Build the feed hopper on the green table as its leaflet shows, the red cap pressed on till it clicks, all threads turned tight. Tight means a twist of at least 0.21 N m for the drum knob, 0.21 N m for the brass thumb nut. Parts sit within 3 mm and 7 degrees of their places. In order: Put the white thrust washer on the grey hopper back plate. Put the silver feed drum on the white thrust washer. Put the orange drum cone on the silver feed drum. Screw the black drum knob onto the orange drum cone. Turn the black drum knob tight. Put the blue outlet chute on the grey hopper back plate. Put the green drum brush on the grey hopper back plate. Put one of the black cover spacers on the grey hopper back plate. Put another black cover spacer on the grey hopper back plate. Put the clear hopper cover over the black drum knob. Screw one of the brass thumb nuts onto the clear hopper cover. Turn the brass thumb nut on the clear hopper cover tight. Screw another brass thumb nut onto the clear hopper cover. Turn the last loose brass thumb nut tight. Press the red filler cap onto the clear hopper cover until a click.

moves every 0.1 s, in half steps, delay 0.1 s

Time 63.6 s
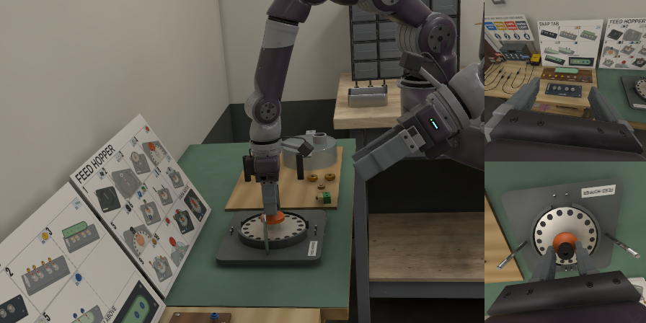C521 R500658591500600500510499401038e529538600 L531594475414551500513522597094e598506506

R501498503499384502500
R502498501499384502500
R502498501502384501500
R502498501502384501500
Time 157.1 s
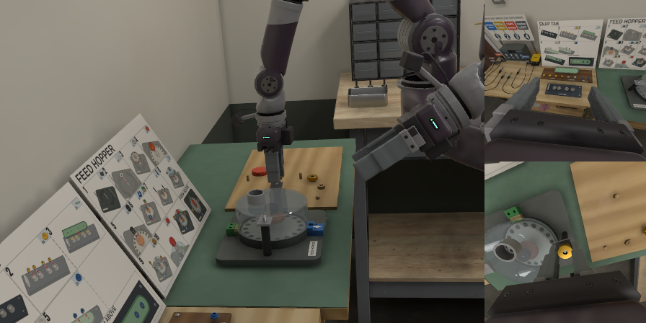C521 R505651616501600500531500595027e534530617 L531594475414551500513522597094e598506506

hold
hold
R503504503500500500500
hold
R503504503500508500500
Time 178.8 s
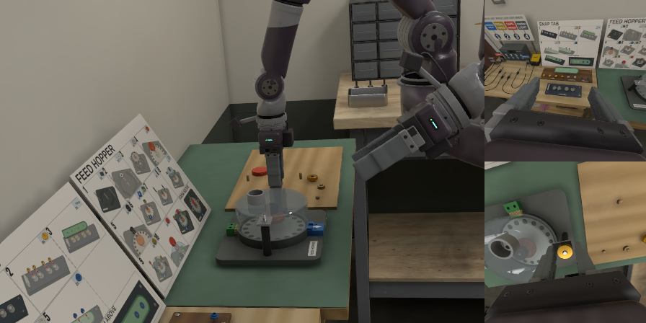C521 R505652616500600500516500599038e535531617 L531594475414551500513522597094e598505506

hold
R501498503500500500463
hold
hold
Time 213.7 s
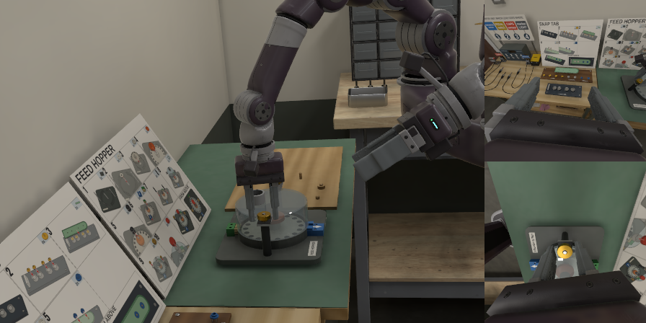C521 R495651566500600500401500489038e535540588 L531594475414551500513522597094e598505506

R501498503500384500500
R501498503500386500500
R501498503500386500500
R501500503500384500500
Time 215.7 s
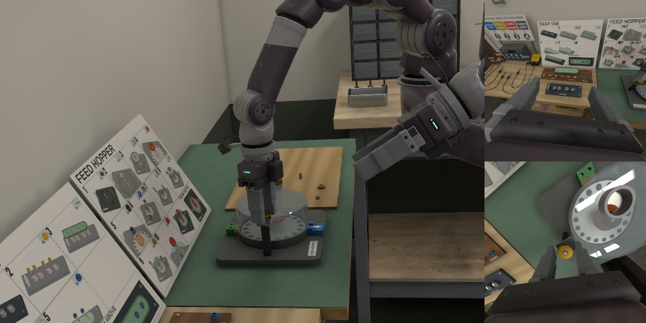C521 R495652566500600500532500595038e535540588 L531594475414551500513522597094e598505506

R501498503500384500500
R499498502500410500500
R502498501499454502500
hold
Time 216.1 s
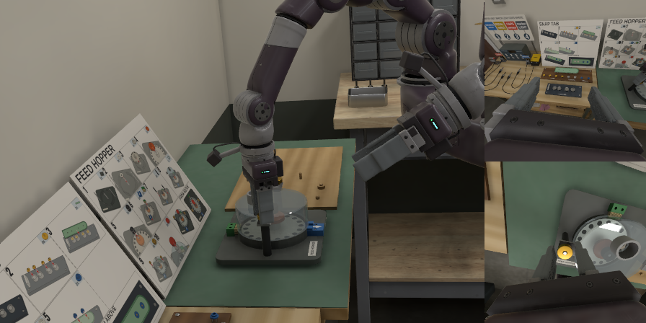C521 R495652566500600500471500596038e535541588 L531594475414551500513522597094e598505506

R501498503500500500500
R501498503500502500463
R501498503
hold
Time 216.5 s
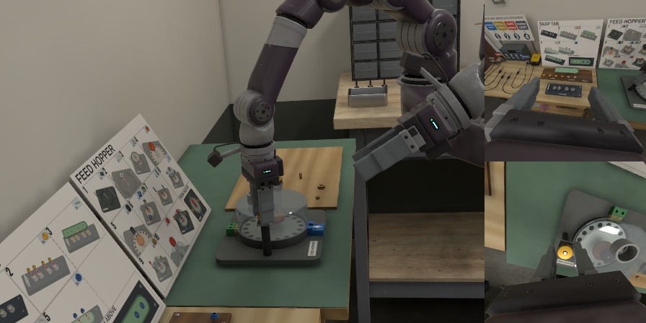C521 R495652566500600500471500596027e535541588 L531594475414551500513522597094e598505506

hold
R501498503500524500500
R501498503500568500500
R501498503500602500500
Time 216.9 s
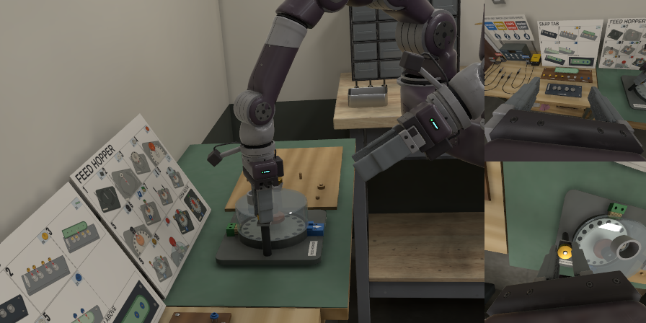C521 R495652566500600500492500600027e535540588 L531594475414551500513522597094e598505506

R501498503500614500500
R501498503500616500500
R501498503498616499500
R501498503497616501500
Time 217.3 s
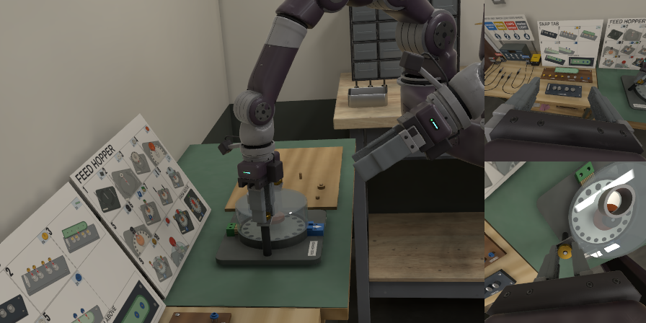C521 R495652566500600500568500573027e535541588 L531594475414551500513522597094e598505506

R501498503500616500500
R501498503500616500500
R501498503500616500500
R501498503500616500500
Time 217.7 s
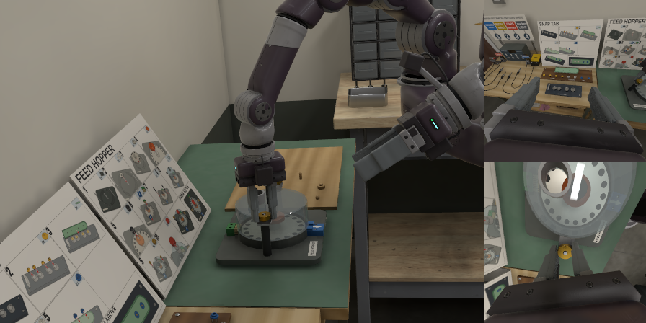C521 R495652566500600500600500509027e535541588 L531594475414551500513522597094e598505506

R499498502500616500500
R499498502500616500500
R499498502499616502500
R499498502499614502500
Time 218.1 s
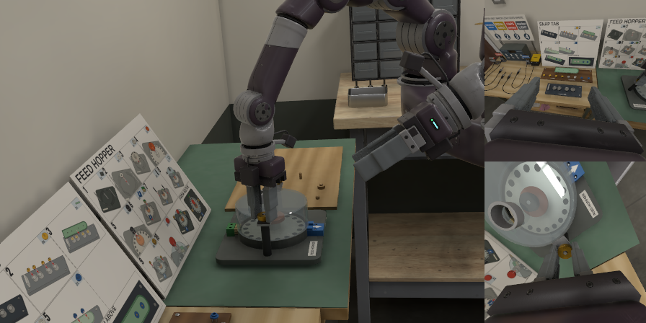C521 R496652566500600501573500432027e535541588 L531594475414551500513522597094e598505506

R499498502499614502500
R499496502499616502500
R499496502499616502500
R499496502499616502500
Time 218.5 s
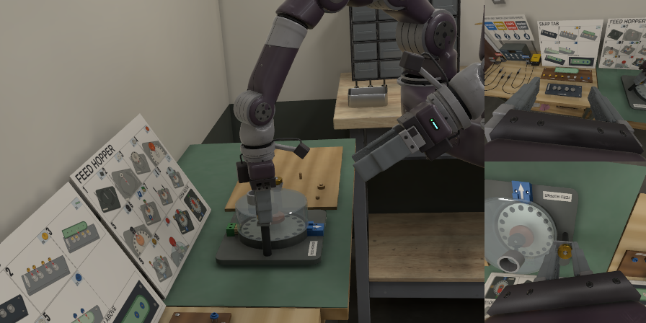C521 R496652566500600501488501401027e535541588 L531594474414551500513522597094e598505506

R499496502499616502500
R499496502499616502500
R499496502499616502500
R499496502499616502500
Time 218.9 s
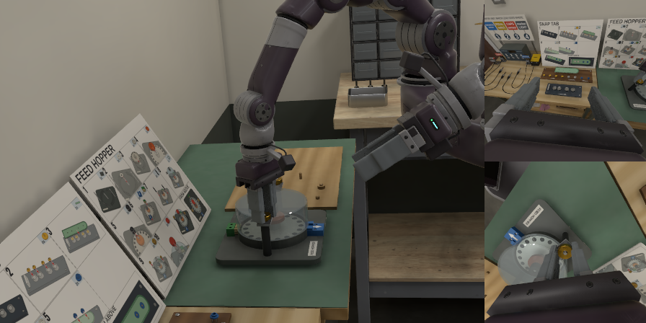C521 R496652566500600501418501442027e535541588 L531594475414551500513522597094e598505506

R499496504499614502500
R499496504499614502500
R501496504499616502500
R501496503499616502500
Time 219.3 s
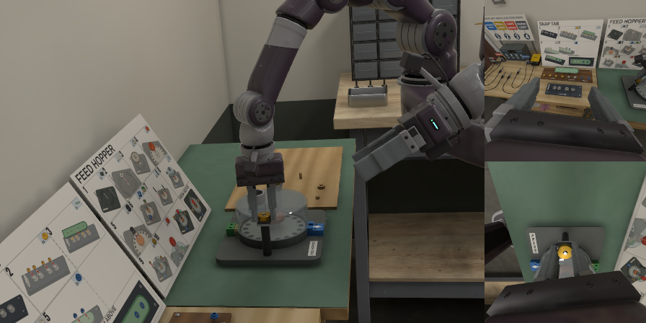C521 R495652566501600500401500511027e535541588 L531594474414551500513522597094e598505506

R501496503499616502500
R501496503499590502500
R501496503500546500500
hold
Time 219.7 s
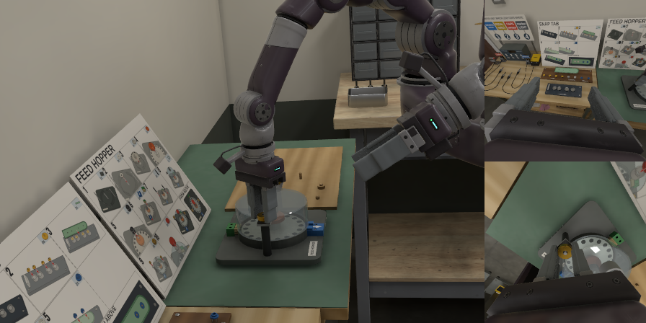C521 R495652566500600500433500574027e535541588 L531594475414551500513522597094e598505506

R501496503500502500500
hold
hold
R501496503500500500511
hold
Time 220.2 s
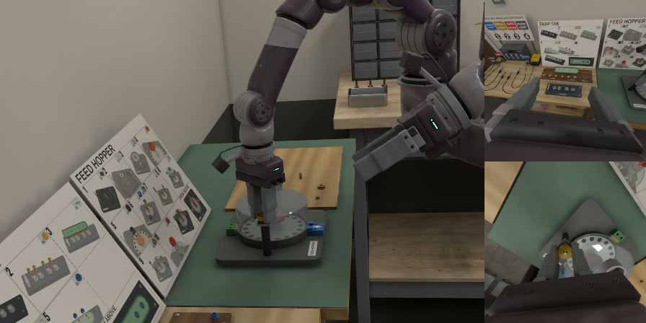C521 R495652566500600500433500575029e535541588 L531594475414551500513522597094e598505506

hold
hold
R501498503500474500500
R501498503500430500500
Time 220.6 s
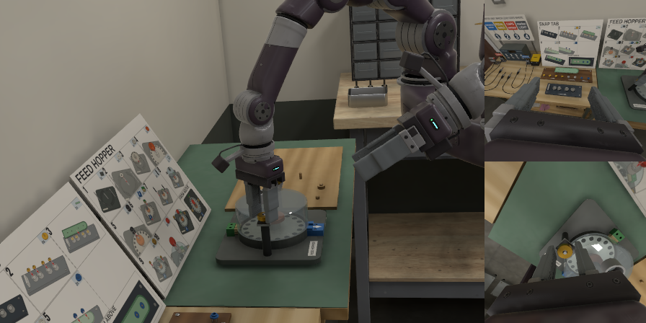C521 R495651566500600500432500574038e535541588 L531594475414551500513522597094e598505506

R501498503499398502500
R501500503500386500500
R501498503500384500500
R502498501500384500500
